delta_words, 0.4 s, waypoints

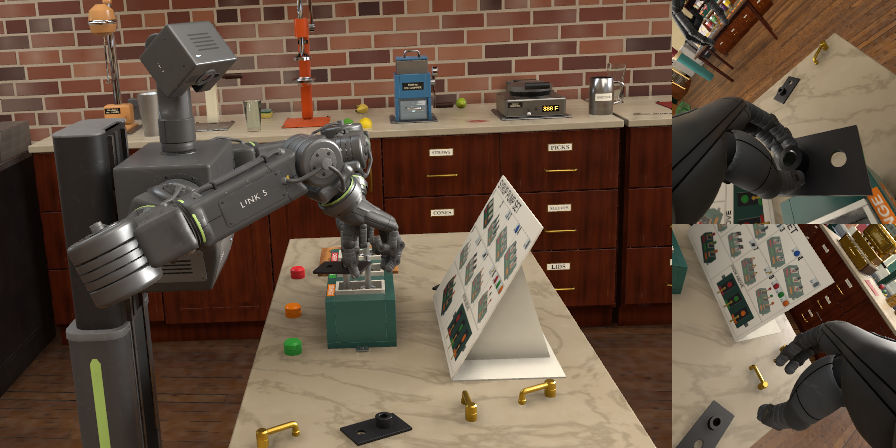R 33 395 1268, 0 100 1, 87 0 50, 41, tips 13 12 105, 20 66 106, 5 66 105, -8 34 55, -18 32 50. L 2 472 1571, 0 100 -1, -9 1 100, 19, tips 12 -23 105, 21 -55 106, 5 -54 105, -8 -36 47, -19 -35 43. Base. Camera 1448, -1 25 97, 100 5 0

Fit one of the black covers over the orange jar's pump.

R right 0 tipaway 0 open 1t500499500i500500500m500500500r500500500l500500499 L right 29 up 28 away 63 ccw 19 close 15t502486496i498509497m500504499r500500500l501501501 B500500500
